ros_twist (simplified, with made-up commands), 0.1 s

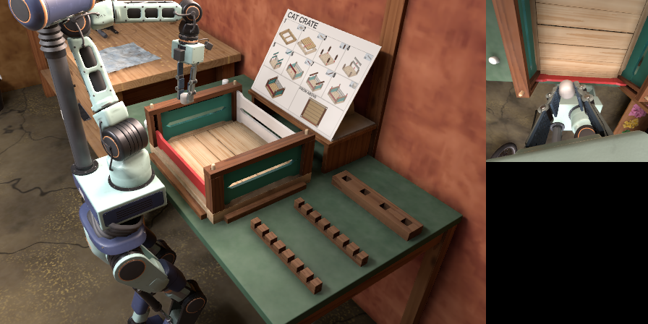R 299 107 299, -17 -5 -98, 32 -95 -1, 33. Base. Camera -309 -1140 1001, 46 67 -58, 83 -56 0

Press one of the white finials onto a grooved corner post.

twist: {linear: {x: -0.022, y: -0.250, z: 0.001}, angular: {x: -0.01, y: -0.01, z: 0.15}}
gripper: {position: 0.000}
cmd_vel: {linear: {x: 0.000, y: 0.000}, angular: {z: 0.00}}
